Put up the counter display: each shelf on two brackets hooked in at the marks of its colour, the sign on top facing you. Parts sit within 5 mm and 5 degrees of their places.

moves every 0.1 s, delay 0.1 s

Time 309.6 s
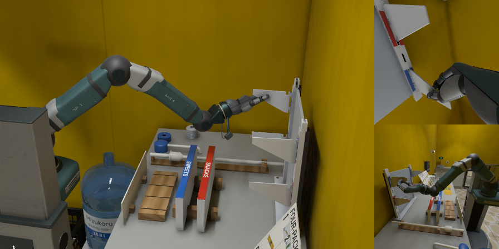C527 R565658613576445466548512587000t518535626i520547619m505545613e441627588

R505500499
R505500498
R504499499
hold
Rt495506497
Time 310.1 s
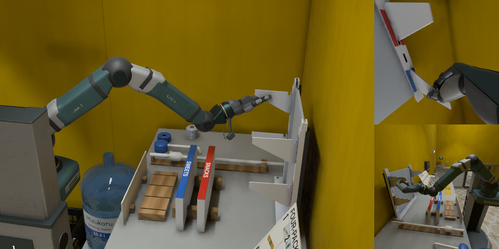C527 R566658613576445465548512587000t518535626i520547619m505545613e442628588

R501500499t494508495
Rt494512493i500488492
Rt495519491i500489492m500493494
Rt496526490i500489492m500495496
Rt497530490i500488492
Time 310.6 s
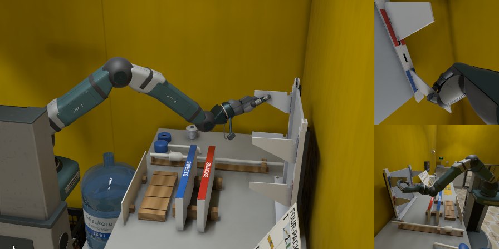C527 R567658612576445465548512587000t516530624i520543616m505540610e442628588

R500501500
R501502500
R501502499
R500503499
R500504499
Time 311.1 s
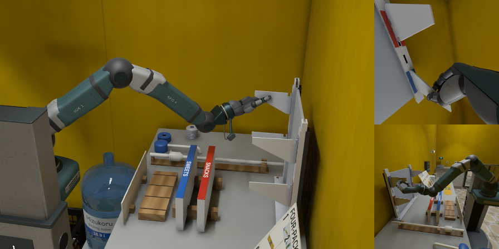C527 R567659613576445465548512587000t517531625i520544617m505541611e443629588

R501504499
R501503499499501500500
R500503498
R500502497
R500501496
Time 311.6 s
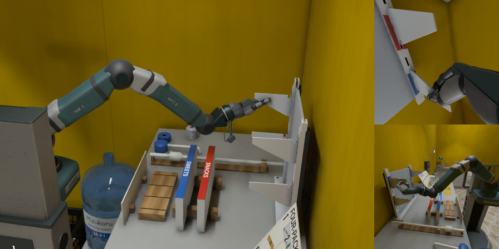C527 R567661612576445465549513586000t517531625i520544617m505541611e444630588

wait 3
R500500497t498515496i500493496m500497498
Rt501500500i500499500m500499500
R501499497t500498500i500502501m500502501
R501498498t500496500i500504501m500504501
R500498498t499490499i500516504m500515506
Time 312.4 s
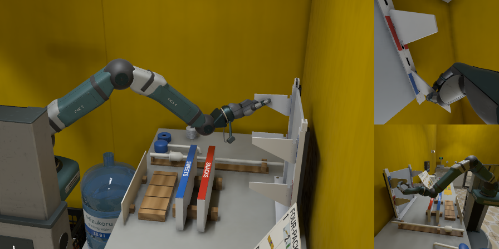C527 R567661612576445465549513586000t517529625i520545618m505541611e443630588

R499498498t498485499i500529506m500520510
R498496499t499490499i501524505m500523510
R498492499i501514503m499519508
R496484499t499500500i501505501m499513504
R491477499m499508502
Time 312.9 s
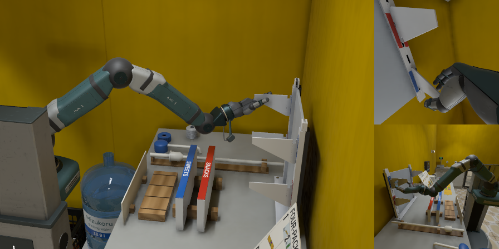C527 R566659611576445465549513586039t516516624i521573624m505568623e442628588

R479472498
R466473496501499501500t500501500i500501501
R455477494504498504500
R452485491507496508500i500501500
R460499489513495514500
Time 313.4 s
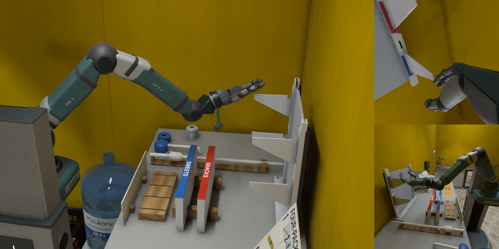C527 R553647609578447465547512587044t515517625i521576626m504576625e429614585

R470513487518495520500
R476520486521496522500
R477520486521498523500
R477519486522500523500
R478520486522501522500
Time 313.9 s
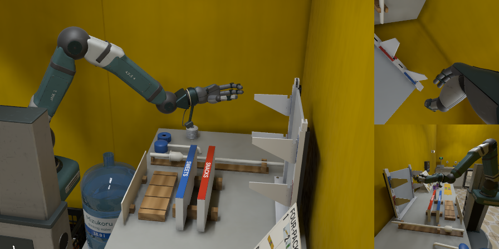C527 R537654603592488462538499592044t515517624i521576625m504576625e411601579

R479521486522503522500
R479520486522505522500
R479519486522506522500
R479520486521508521500
R480521486521510521500
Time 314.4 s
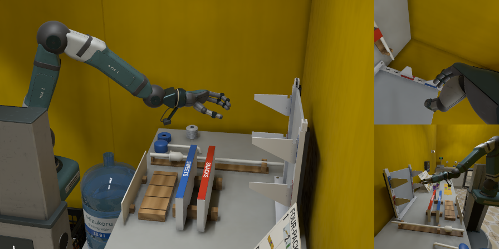C527 R525666596584539462548479585044t515517624i521576625m504576625e398596575

R481521486521511520500
R480521484521513520500
R478523483520515519500
R478524483519516519500
R478525483519517518500
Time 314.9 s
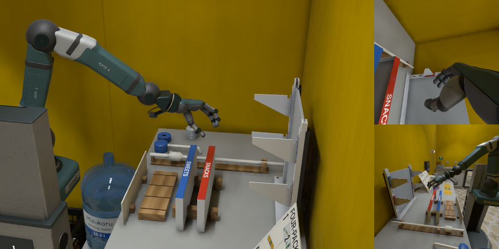C527 R513679588555578470573473562044t515517624i521576625m504576625e392595572

R478525482518518517500
R478526482517519516500
R480526484515518515500
R483526487511515512500
R488525491507509507500
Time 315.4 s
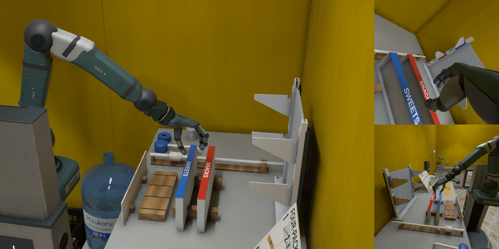C527 R500694581520597486595484527044t515517624i521577625m504576625e392595571

R493523496503504503500
R498514499
R499505499500500501500
hold
R500499500
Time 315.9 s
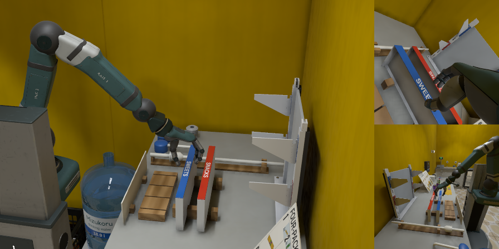C527 R496703579512599491598490518044t515517624i521577625m504576625e396596571

hold
hold
hold
R500510500t500506500i500494500m500495500
R501521500t500513500i500488500m500489500
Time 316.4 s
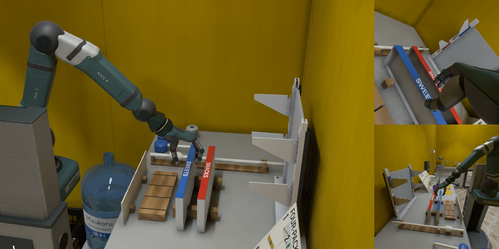C527 R496703579512599491598490518043t515517624i521576625m504576625e396596571

R502527501500500499500i500488500m500489500
R502527501t500504499i500498500m500499500
R501526500t500506498i500497499m500500499
R502525500t501508498i500495499m500498500
R503522500t501508499i500494499m500496500
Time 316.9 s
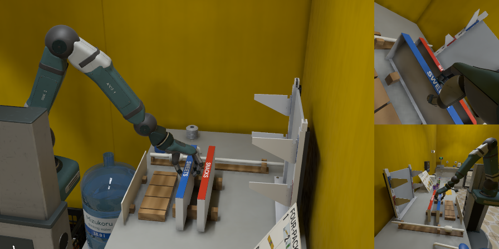C527 R497717579513599491598489518021t515530623i521566625m504567625e406599572

R503519500t500506499i500495499m500496500
R501511500t500506499i500496499m500497499
R500504500t500506498i500495499m500497499
Rt499493502i500503501m500500501
Ri500505502
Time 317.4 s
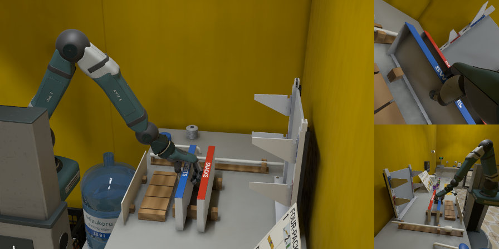C527 R498723579513599491598489518005t516540622i521559624m504562624e413602572

hold
Rt501505501i500494500m500494501
Rt503517495i500488496m501489495
Rt503519494i500488496m501489495
Rt504519492i500489495m501489494
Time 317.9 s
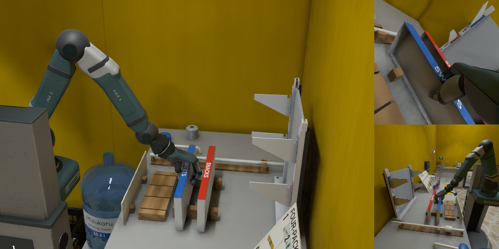C527 R498723579513599491598489518000t516540623i521557624m504555623e413602572

Rt503520490i500489495m500490493
Rt502522488m500490493
Rt502521489i498489495m500491494
Rt501521489
hold
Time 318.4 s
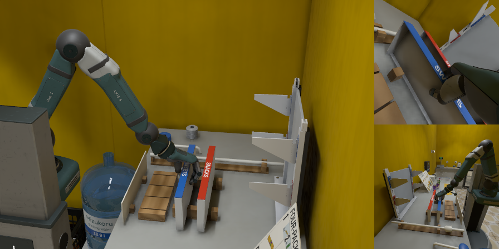C527 R498723579513599491598489518000t518543622i522557624m503551620e413602572

Rt501520490
hold
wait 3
R500498499
hold
hold
